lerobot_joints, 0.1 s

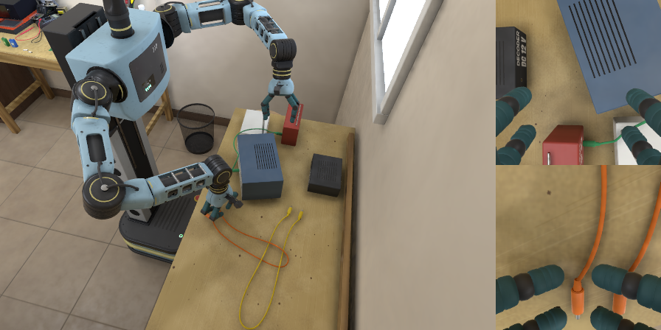R joints 60 59 -83 108 -111 77 -17, 425 -243 16, 0 0 -100, -37 -93 0, 18, tips 19 -17 109, 19 17 109, -19 17 109, -19 -17 109. L joints 97 35 -96 89 102 -69 52, 543 72 208, 12 -33 -94, -99 -3 -12, 77, tips 18 47 131, 19 -46 132, -19 -46 132, -19 47 131. Torso joints 706. Base. Camera 654 -775 946, -16 62 -77, 96 28 2
{"right_j1.pos": 60.0, "right_j2.pos": 58.5, "right_j3.pos": -82.8, "right_j4.pos": 108.4, "right_j5.pos": -110.9, "right_j6.pos": 77.5, "right_j7.pos": -17.3, "right_grip.pos": 16, "right_thumb_x.pos": 18.6, "right_thumb_y.pos": -17.1, "right_thumb_z.pos": 109.0, "right_index_x.pos": 18.6, "right_index_y.pos": 16.8, "right_index_z.pos": 109.1, "right_middle_x.pos": -18.6, "right_middle_y.pos": 16.8, "right_middle_z.pos": 109.1, "right_ring_x.pos": -18.6, "right_ring_y.pos": -16.6, "right_ring_z.pos": 108.9, "left_j1.pos": 97.2, "left_j2.pos": 35.0, "left_j3.pos": -95.7, "left_j4.pos": 88.6, "left_j5.pos": 101.9, "left_j6.pos": -69.1, "left_j7.pos": 52.4, "left_grip.pos": 69, "left_thumb_x.pos": 18.3, "left_thumb_y.pos": 46.8, "left_thumb_z.pos": 130.9, "left_index_x.pos": 18.6, "left_index_y.pos": -46.4, "left_index_z.pos": 131.6, "left_middle_x.pos": -18.6, "left_middle_y.pos": -46.1, "left_middle_z.pos": 131.6, "left_ring_x.pos": -18.6, "left_ring_y.pos": 47.1, "left_ring_z.pos": 130.9, "t1.pos": 705.8, "forward.pos": 0.0, "left.pos": 0.0, "turn_left.pos": 0.0}

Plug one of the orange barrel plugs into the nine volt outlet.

{"right_j1.pos": 59.8, "right_j2.pos": 58.5, "right_j3.pos": -82.8, "right_j4.pos": 108.3, "right_j5.pos": -111.1, "right_j6.pos": 77.2, "right_j7.pos": -16.3, "right_grip.pos": 16, "right_thumb_x.pos": 18.6, "right_thumb_y.pos": -17.2, "right_thumb_z.pos": 108.5, "right_index_x.pos": 18.6, "right_index_y.pos": 16.8, "right_index_z.pos": 108.7, "right_middle_x.pos": -18.6, "right_middle_y.pos": 16.7, "right_middle_z.pos": 108.5, "right_ring_x.pos": -18.6, "right_ring_y.pos": -16.9, "right_ring_z.pos": 108.6, "left_j1.pos": 97.2, "left_j2.pos": 35.0, "left_j3.pos": -95.7, "left_j4.pos": 88.5, "left_j5.pos": 101.9, "left_j6.pos": -69.1, "left_j7.pos": 52.4, "left_grip.pos": 69, "left_thumb_x.pos": 18.3, "left_thumb_y.pos": 46.8, "left_thumb_z.pos": 130.8, "left_index_x.pos": 18.6, "left_index_y.pos": -46.5, "left_index_z.pos": 131.6, "left_middle_x.pos": -18.6, "left_middle_y.pos": -46.5, "left_middle_z.pos": 131.5, "left_ring_x.pos": -18.6, "left_ring_y.pos": 46.3, "left_ring_z.pos": 130.8, "t1.pos": 705.7, "forward.pos": 0.1, "left.pos": 0.2, "turn_left.pos": 0.0}
